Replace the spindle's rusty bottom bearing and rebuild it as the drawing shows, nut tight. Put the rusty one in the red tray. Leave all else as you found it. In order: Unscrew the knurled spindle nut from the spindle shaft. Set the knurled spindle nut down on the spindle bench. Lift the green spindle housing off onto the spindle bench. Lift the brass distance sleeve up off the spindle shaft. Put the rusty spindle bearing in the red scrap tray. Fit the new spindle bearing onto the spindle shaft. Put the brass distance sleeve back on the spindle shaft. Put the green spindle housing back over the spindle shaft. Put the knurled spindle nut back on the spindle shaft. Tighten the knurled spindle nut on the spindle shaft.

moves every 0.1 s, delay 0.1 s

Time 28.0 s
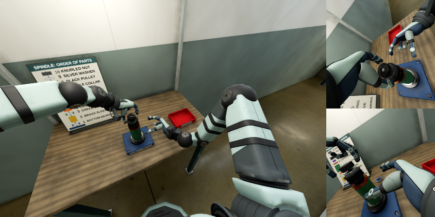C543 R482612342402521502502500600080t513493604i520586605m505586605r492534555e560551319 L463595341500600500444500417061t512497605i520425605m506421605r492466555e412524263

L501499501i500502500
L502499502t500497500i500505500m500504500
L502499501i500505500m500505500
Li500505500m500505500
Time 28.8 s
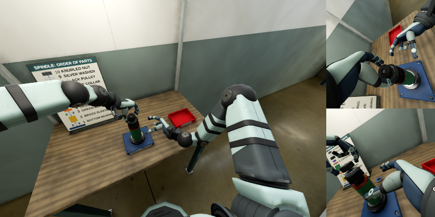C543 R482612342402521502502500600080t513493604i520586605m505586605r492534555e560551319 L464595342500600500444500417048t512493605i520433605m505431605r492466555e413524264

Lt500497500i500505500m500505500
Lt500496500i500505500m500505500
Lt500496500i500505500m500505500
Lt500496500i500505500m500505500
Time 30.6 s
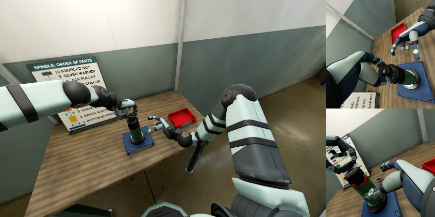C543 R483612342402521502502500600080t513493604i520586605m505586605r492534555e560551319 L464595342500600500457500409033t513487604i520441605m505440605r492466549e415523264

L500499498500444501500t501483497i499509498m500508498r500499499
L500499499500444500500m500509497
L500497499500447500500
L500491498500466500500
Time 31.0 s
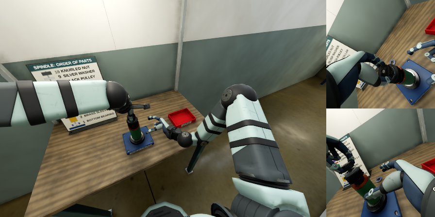C543 R482612342402521502502500600080t513493604i520586605m505586605r492534555e560551319 L463594342500600500539500408033t512486605i520441605m505440605r492464547e436518268

L500485498500488500500
L498479497
L493476495
L479484491
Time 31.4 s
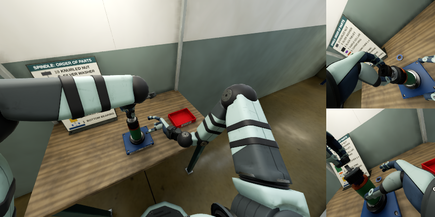C543 R482612342402521502502500600080t513493604i520586605m505586605r492534555e560551318 L463589341500600500565500424033t512486605i520441605m505440605r492464547e447517269

L465494486
L457501484500501500500
L455505483500502500500
L461512484500506500500e458504488
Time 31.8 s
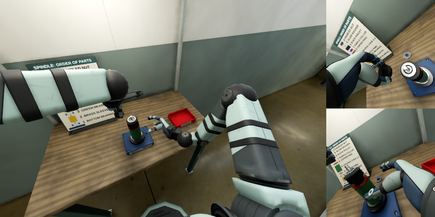C543 R482612342402521502502500600080t513493604i520586605m505586605r492534555e560551319 L450585337500600500564500424033t512486605i520441605m505440605r492464547e435514263

L467520486500510500500
L475529489500515500500
L480536491500518500500
L485542492500521500500
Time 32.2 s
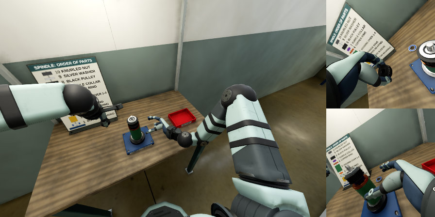C543 R482612342402521502502500600080t513493604i520586605m505586605r492534555e560551319 L435594332500600500552500415033t512486605i520441605m505440605r492464547e417517258

L488546493500524500500
L490548493500526500500t503483497
R499500499t500502500i500497500m500498500 L490548493500526499500
R494503498t500503500m501500500 L490549493500525499500e465542496
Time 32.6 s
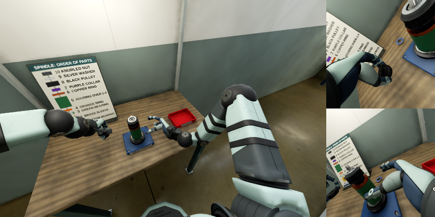C543 R483612342402521502502500600080t513493604i520586605m505586605r492534555e560551319 L429614329500600500519500402033t512486605i520441605m506440605r492464547e401529256

R487506498t500510502i500494501m500495500r500500499 L491547494501524500500e471541496
R480509498t500501500i500498500m500499500r500500501 L493539496501520500500
R475511499t500503500i500498500m500498500r500500501 L495530497500514500500
R475510499t500514501i500492501m500493501r500500499 L497522497500508500500
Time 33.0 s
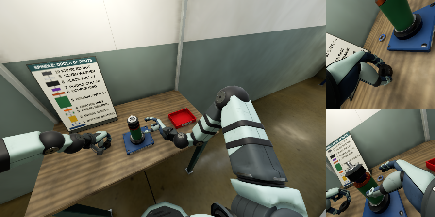C543 R477615342402521502502500600070t513500606i520581606m505583605r492534555e556554320 L426635327500600500484500401033t514486605i520441605m505440605r492464547e389545254

R478508498t500498499i500501500m500499500r499500500 L499516498500504500500
R483505498r499500500 L500512499t500483497
R488503499t500493498i500502499m500500499r500500501 L502510499501501500500t500487498i499507499m499506498
R494500499t500501500i500497500m500496500 L502505499t500496500i500502500m500502500
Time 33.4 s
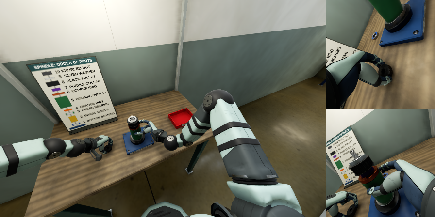C543 R467618342402521502502500600067t513501605i520580606m505581606r491534555e547557321 L424643326500600500476500403033t514486605i520441605m505440605r492464547e387550256

R499500499t500505500i500496500m500495500 L501501499t501500500i500499500m501500500
Rt500505500i500495500m500495500 Lt501500500m501499500
Rm500495500 Lt501500500i500499500m500499500
Rt500504500i500496500m500495500 Lt500501500i500499500m500499500
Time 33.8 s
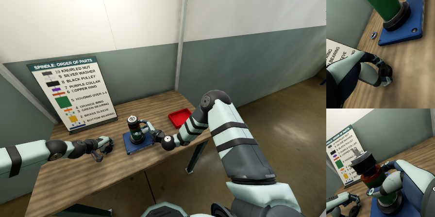C543 R465619342402521502502500600061t513503605i520576605m505576605r492534556e545558321 L424645326500600501476501403036t514488605i520440606m506439605r492464547e387551257

Rt499500500i500495500m500495500 Lt500503500i500497500m500497500
Rt500499500m500495500 Lt500506500i500491500m500491500r500501502
Rt500501500i501500500m500499500 Lt499508500i500489500m500489500r500501504
Rt501515500i500495500m500494499r500500499 Lt499505500r500502505
